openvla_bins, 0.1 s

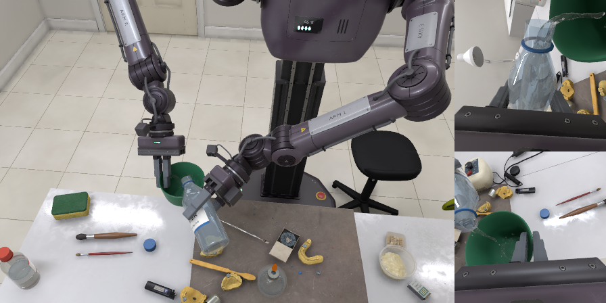R -164 80 951, 2 99 13, -97 -1 24, 9. L -74 150 838, -68 72 -16, 27 44 86, 57. Camera 913, 0 -66 -75

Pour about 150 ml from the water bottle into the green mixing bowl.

128 128 128 128 128 128 15 128 128 128 125 129 128 121
